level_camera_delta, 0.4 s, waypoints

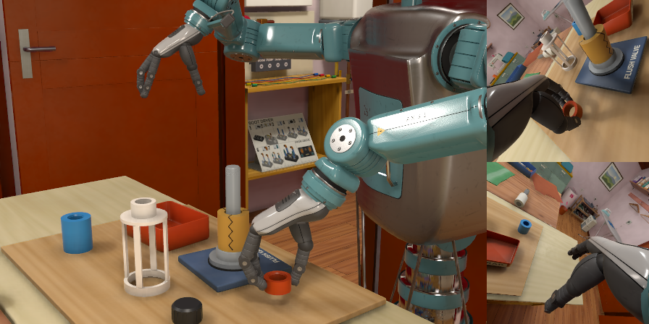R -148 186 1309, 0 100 0, -98 0 -22, 96, tips 15 -12 123, 21 106 124, 4 106 125. L 48 392 842, 0 100 0, 100 0 1, 31, tips 16 -24 124, 21 -70 125, 3 -70 125. Base. Camera 447, 0 25 97, 100 1 0

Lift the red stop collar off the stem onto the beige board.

R500500500 L500526498500505500485t502471491i499520494m501512496 B500500500
